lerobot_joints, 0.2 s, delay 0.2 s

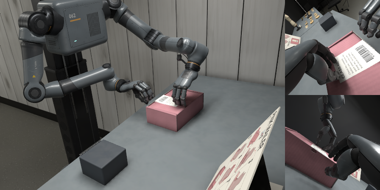R joints -1 21 -61 117 108 63 -100, 443 34 82, 75 3 -66, 66 1 75, 26, tips 17 25 124, 25 68 125, 6 68 125, -14 68 121. L joints 41 26 -31 77 76 -81 -53, 594 74 96, -7 -2 -100, -4 100 -2, 23, tips 17 -27 123, 25 -67 125, 6 -67 124, -14 -67 121. Torso joints 693. Base. Camera 1158 -808 627, -60 68 -43, 77 63 -8
{"right_j1.pos": -0.7, "right_j2.pos": 21.5, "right_j3.pos": -60.9, "right_j4.pos": 116.6, "right_j5.pos": 108.4, "right_j6.pos": 62.9, "right_j7.pos": -99.8, "right_grip.pos": 27, "right_thumb_x.pos": 17.3, "right_thumb_y.pos": 25.5, "right_thumb_z.pos": 123.6, "right_index_x.pos": 25.4, "right_index_y.pos": 67.9, "right_index_z.pos": 124.9, "right_middle_x.pos": 5.6, "right_middle_y.pos": 68.4, "right_middle_z.pos": 125.0, "right_ring_x.pos": -14.5, "right_ring_y.pos": 68.3, "right_ring_z.pos": 121.3, "left_j1.pos": 41.2, "left_j2.pos": 26.1, "left_j3.pos": -30.5, "left_j4.pos": 77.0, "left_j5.pos": 75.7, "left_j6.pos": -80.6, "left_j7.pos": -53.2, "left_grip.pos": 24, "left_thumb_x.pos": 16.8, "left_thumb_y.pos": -27.3, "left_thumb_z.pos": 123.4, "left_index_x.pos": 25.3, "left_index_y.pos": -66.6, "left_index_z.pos": 124.8, "left_middle_x.pos": 5.6, "left_middle_y.pos": -66.5, "left_middle_z.pos": 124.5, "left_ring_x.pos": -14.4, "left_ring_y.pos": -66.9, "left_ring_z.pos": 121.1, "t1.pos": 693.2, "forward.pos": 0.0, "left.pos": 0.0, "turn_left.pos": 0.0}

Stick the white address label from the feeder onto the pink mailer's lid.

{"right_j1.pos": 0.9, "right_j2.pos": 25.9, "right_j3.pos": -56.6, "right_j4.pos": 119.6, "right_j5.pos": 114.1, "right_j6.pos": 61.3, "right_j7.pos": -100.7, "right_grip.pos": 27, "right_thumb_x.pos": 17.0, "right_thumb_y.pos": 25.1, "right_thumb_z.pos": 123.6, "right_index_x.pos": 25.1, "right_index_y.pos": 68.0, "right_index_z.pos": 124.9, "right_middle_x.pos": 5.6, "right_middle_y.pos": 68.4, "right_middle_z.pos": 125.0, "right_ring_x.pos": -14.3, "right_ring_y.pos": 67.8, "right_ring_z.pos": 121.1, "left_j1.pos": 41.4, "left_j2.pos": 25.5, "left_j3.pos": -31.1, "left_j4.pos": 74.8, "left_j5.pos": 75.8, "left_j6.pos": -80.6, "left_j7.pos": -54.1, "left_grip.pos": 35, "left_thumb_x.pos": 15.9, "left_thumb_y.pos": -21.4, "left_thumb_z.pos": 124.4, "left_index_x.pos": 25.2, "left_index_y.pos": -67.1, "left_index_z.pos": 125.0, "left_middle_x.pos": 5.6, "left_middle_y.pos": -75.6, "left_middle_z.pos": 127.6, "left_ring_x.pos": -14.8, "left_ring_y.pos": -66.8, "left_ring_z.pos": 121.2, "t1.pos": 692.3, "forward.pos": 0.0, "left.pos": 0.0, "turn_left.pos": 0.0}
